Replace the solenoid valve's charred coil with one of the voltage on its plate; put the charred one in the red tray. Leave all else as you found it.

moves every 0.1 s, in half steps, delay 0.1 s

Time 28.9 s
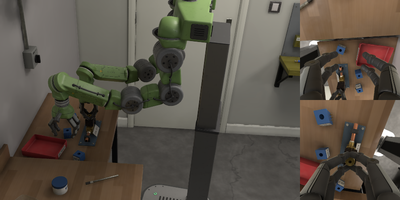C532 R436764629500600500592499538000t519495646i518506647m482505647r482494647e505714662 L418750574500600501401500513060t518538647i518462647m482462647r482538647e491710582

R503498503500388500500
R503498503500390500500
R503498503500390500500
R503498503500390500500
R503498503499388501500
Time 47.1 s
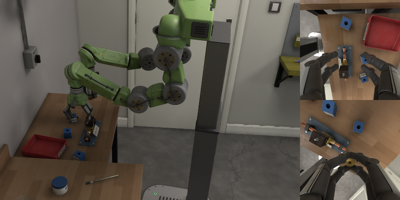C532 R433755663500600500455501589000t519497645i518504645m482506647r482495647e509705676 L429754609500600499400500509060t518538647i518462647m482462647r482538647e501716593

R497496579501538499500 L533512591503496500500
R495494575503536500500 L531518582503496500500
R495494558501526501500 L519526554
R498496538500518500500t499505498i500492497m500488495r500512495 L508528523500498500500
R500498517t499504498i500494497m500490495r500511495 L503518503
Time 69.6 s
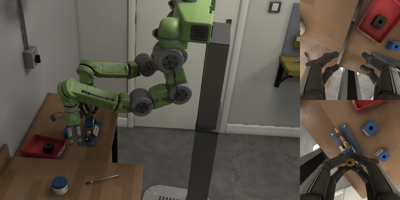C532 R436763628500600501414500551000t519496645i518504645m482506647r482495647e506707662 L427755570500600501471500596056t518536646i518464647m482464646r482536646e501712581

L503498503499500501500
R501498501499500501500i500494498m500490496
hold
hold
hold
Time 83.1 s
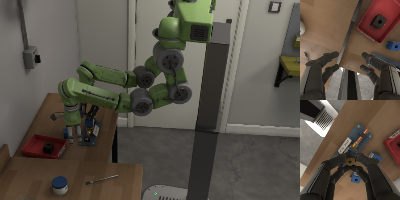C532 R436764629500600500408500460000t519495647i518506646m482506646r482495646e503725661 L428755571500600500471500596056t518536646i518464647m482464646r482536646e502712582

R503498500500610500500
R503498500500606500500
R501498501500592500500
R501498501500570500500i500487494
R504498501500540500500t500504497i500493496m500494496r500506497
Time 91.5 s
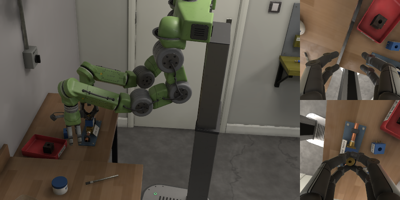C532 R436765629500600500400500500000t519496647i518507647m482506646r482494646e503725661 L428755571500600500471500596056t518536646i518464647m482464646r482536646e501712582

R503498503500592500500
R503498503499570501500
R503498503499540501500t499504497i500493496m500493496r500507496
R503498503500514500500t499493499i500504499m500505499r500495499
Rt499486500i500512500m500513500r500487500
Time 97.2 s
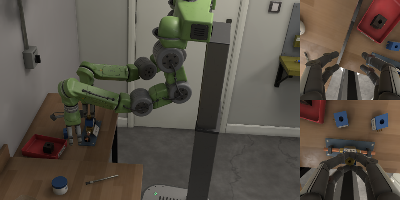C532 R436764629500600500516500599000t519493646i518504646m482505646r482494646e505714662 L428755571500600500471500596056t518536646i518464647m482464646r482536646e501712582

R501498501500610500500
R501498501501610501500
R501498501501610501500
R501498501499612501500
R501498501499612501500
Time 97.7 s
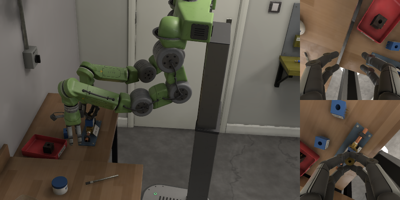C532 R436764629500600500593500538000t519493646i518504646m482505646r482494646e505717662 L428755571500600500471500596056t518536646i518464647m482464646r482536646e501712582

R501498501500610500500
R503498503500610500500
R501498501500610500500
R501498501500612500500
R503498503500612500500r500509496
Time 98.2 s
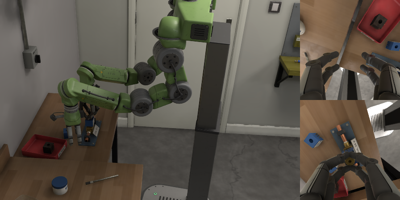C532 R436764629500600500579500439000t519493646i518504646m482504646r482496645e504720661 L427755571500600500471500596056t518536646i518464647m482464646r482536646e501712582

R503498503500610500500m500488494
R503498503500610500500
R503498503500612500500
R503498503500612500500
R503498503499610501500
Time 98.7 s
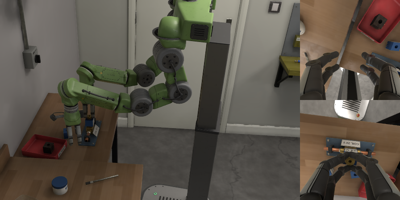C532 R436764629500600500488500401000t519493646i518504646m482504646r482496645e503723661 L427755571500600500471500596056t518536646i518464647m482464646r482536646e501712582

R503500503499610501500
R503498503500610500500
R503498503500610500500
R501500501500612500500
R503500503500612500500
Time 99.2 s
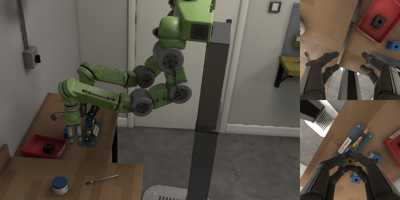C532 R436765629500600500408500460000t519493646i518504646m482504646r482496645e503724661 L428755571500600500471500596056t518536646i518464647m482464646r482536646e501712582

R503498503500610500500
R503498503500600500500
R503498503499582501500
R504498501499554501500t500507497i500489494m500491495r500508496
R504498501500526500500t500499499i500500498m500501499r500498499
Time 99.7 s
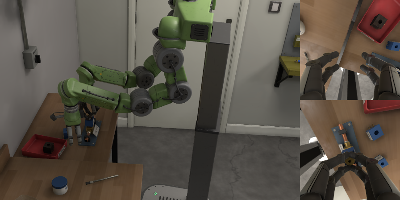C532 R436765629500600500411500545000t519493646i518504646m482503646r482496645e503725661 L427755571500600500471500596056t518536646i518464647m482464646r482536646e501712582

Rt500490500i500512500m500513501r500488501
Rt500488500i500516500m500516501r500484502
Ri500517501m500517501r500485502
Ri500510501m500509501r500493501
Ri500503500m500503500
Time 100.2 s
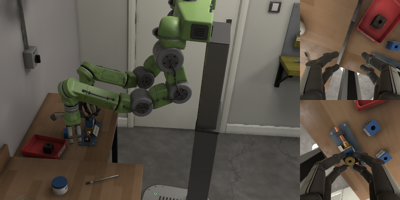C532 R436765629500600500414500551023t519481646i518520646m482519646r482481646e503725661 L428755571500600500471500596056t518536646i518464647m482464646r482536646e501712582

R501498501500486500500
R501498501500460500500i500499500m500499500
R501498501500432500500
R504498501500408500500
R504496501500394500500
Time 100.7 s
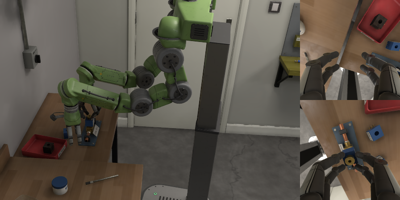C532 R436765629500600500401500516024t519480646i518521646m482520646r482480647e503725661 L428755571500600500471500596056t518536646i518464647m482464646r482536646e501712582

R503498503500390500500
R501500501500390500500
R501498501500390500500
R504498501500390500500
R501498501500390500500
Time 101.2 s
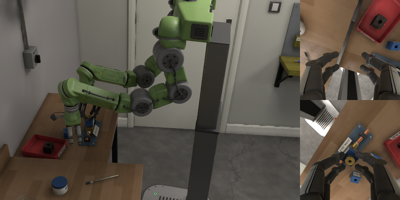C532 R436764629500600500435500424024t519480646i518520646m482520647r482480647e503723661 L428755571500600500471500596056t518536646i518464647m482464646r482536646e501712582

R501498501500390500500
R503498503500390500500
R503498503500390500500
R503498500500390500500
R503498500500390500500
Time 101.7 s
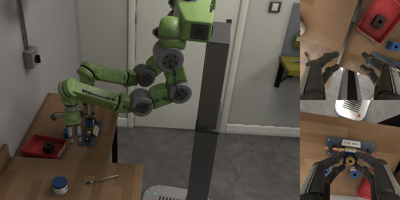C532 R436764629500600500532500405024t519480646i518520646m482520647r482480647e504721661 L428755571500600500471500596056t518536646i518464647m482464646r482536646e501712582

R504500501500390500500
R501498501500390500500
R503498503500390500500
R503498503500390500500
R501498501500390500500
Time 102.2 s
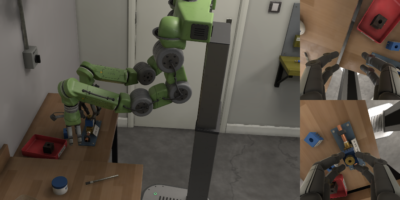C532 R436764629500600500598500478024t519480646i518520646m482520647r482480647e504719661 L428755571500600500471500596056t518536646i518464647m482464646r482536646e501712582

R501498501500390500500t500504500i500495500m500495500r500505500
R501498501500390500500
R504500501500390500500t500504500i500495500m500495500r500505500
R504500501499390501500t500504501i500495500m500495500r500505500
R504500501499400501500t500504500i500495500m500495500r500505500
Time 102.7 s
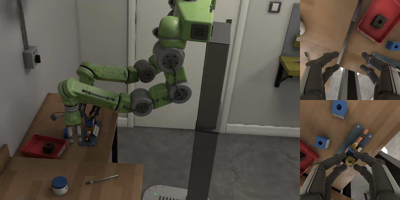C532 R436764629500600500569500573015t519485646i518515646m482515647r482485647e505715662 L428755571500600500471500596056t518536646i518464647m482464646r482536646e501712582

R503500503500418500500t500504500i500495500m500495500r500505500
R501498501500446500500t500505500i500495500m500495500r500505500
R501498501500476500500i500495500m500495500r500505500
Rt500505500i500495500m500495500r500506500
Rt500505500i500495500m500496500
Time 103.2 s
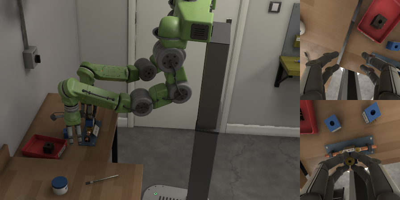C532 R436765629500600500522500598001t519492647i518508647m482508647r482492647e505714662 L428755571500600500471500596056t518536646i518464647m482464646r482536646e501712582

Rt500504498i500494497m500494497r500507497
R503500503500514500500t500509496i500486494m500486494r500515493
R503500503500536500500t500513493i500481490m500480490r500520489
R501498501500560500500
R501498501499580501500
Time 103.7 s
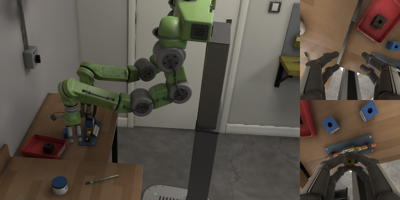C532 R436765629500600500540500592000t519494646i518505646m482505646r482494647e505715662 L428755571500600500471500596056t518536646i518464647m482464646r482536646e501712582

R501498501499592501500r500519491
R501498501500596500500t499514493i500480489m500480489r500521489
R501498501500598500500t499515492i500478488m500477487r500523487
R501498501500598500500t500517491i500476486m500475485r500525485
R501498501500596500500t500517491
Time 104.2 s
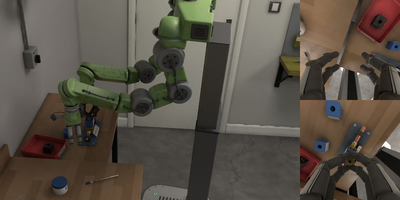C532 R436765629500600500596500529000t519495646i518505646m482505646r482495647e505718662 L428755571500600500471500596056t518536646i518464647m482464646r482536646e501712582

R503498503500596500500m500475486
R503498503500598500500r500525486
R503498503500598500500
R503498503500588500500
R501498501500572500500i500478487
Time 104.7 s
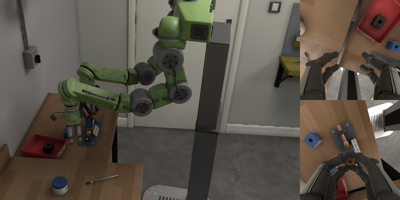C532 R436765629500600500582500443000t519496646i518503645m482504646r482497646e504720661 L428755571500600500471500596056t518536646i518464647m482464646r482536646e501712582

R503498503500548500500t499513493i500481490m500480489r500519489
R503498503500522500500t499510495i500485492m500483491r500515492
hold
hold
R503498503500522500500
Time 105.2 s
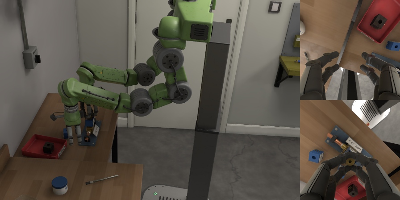C532 R436765629500600500562500422000t518496646i518503645m482504646r482498646e504721661 L428755571500600500471500596056t518536646i518464647m482464646r482536646e501712582

R503498503500548500500
R503498503500572500500t500512494i500484491m500481490r500516491
R503498503499586501500t500513493i500481489m500479488r500518489
R503498503500578500500t500511495i500485492m500482491r500515492
R503498503500562500500t500512494i500484492m500480490r500515492
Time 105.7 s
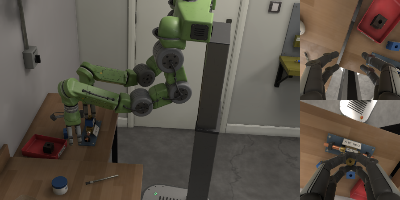C532 R436765629500600500511500401000t519495646i518503645m482506647r482499645e504722661 L428755571500600500471500596056t518536646i518464647m482464646r482536646e501712582

R503498500500536500500t500515492i500482490m500477487r500517490
R503498500t500517491i500480488m500474485r500519489
Rt500518490i500478487m500472484r500521487
hold
Rm500472485r500520488
Rt500511494i500487492m500481489r500512493
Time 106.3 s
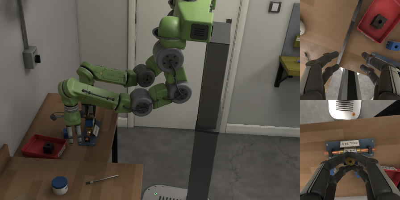C532 R436765629500600500489500401000t519493647i518503646m482508648r482498645e503723661 L428755571500600500471500596056t518536646i518464647m482464646r482536646e501712582

Rt500497498i500504498m500498496r500495499
Rt500488500i500515501m500510499r500483502
Rt500488501i500516502m500512500r500483502
Rt500491501i500516503r500485502
Ri500507501r500493500
Ri500502500m500502500r500498500
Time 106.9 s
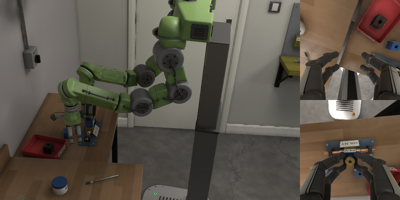C532 R436765629500600500489500401024t519480647i518521647m482520647r482480647e503723661 L428755571500600500471500596056t518536646i518464647m482464646r482536646e501712582

R503496503t500498500i500501500m500502500r500498500
R503484503t500493500i500507500m500507500r500493500
R501470501t500487500i500512500m500513500r500488500
R501452501r500489500
R503440500
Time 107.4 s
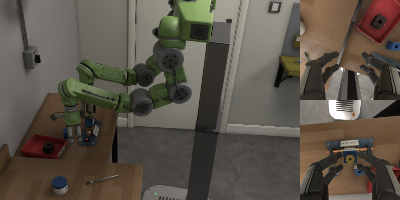C532 R436759629500600500489500401046t519469647i518530647m482531647r482470647e503720661 L428755571500600500471500596056t518536646i518464647m482464646r482536646e501712582

R503444500
R503458503r500499500
R503476503
hold
hold
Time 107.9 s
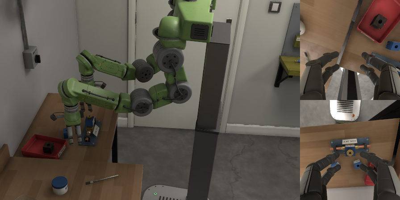C532 R436750629500600500489500401050t519467647i518533647m482533647r482467647e501715660 L428755571500600500471500596056t518536646i518464647m482464646r482536646e501712582

R501498501
hold
hold
hold
hold
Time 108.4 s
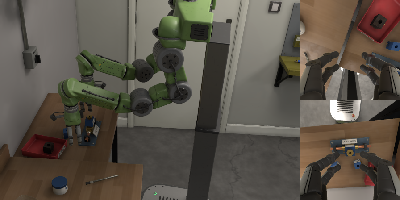C532 R436750629500600500489500401050t519467647i518533647m482533647r482467647e501715660 L428755571500600500471500596056t518536646i518464647m482464646r482536646e501712582

hold
hold
hold
hold
hold
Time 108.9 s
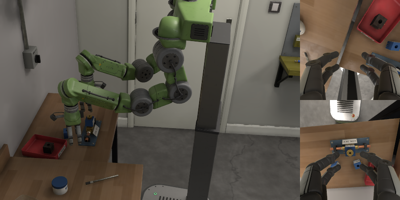C532 R436750629500600500489500401050t519467647i518533647m482533647r482467647e501715660 L428755571500600500471500596056t518536646i518464647m482464646r482536646e501712582

done
